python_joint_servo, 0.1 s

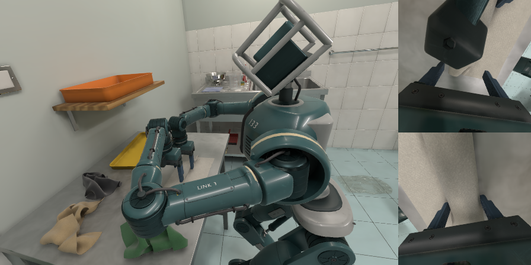R joints 83 24 -82 102 84 -96 -12, 427 -48 837, 1 1 -100, 100 -1 1, 71. L joints 87 32 -78 106 90 -101 -17, 427 100 888, 1 0 -100, -100 1 -1, 90. Torso joints 273. Base. Camera 121 606 1330, 28 -86 -42, -96 -26 -10
right.servo_j([1.440, 0.417, -1.427, 1.775, 1.467, -1.673, -0.213])
right.gripper.move(0.071)
left.servo_j([1.525, 0.559, -1.364, 1.848, 1.576, -1.755, -0.293])
left.gripper.move(0.090)
torso.move(0.273)
base.move(0.000, 0.000, 0.000)

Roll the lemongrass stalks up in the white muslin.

right.gripper.move(0.068)
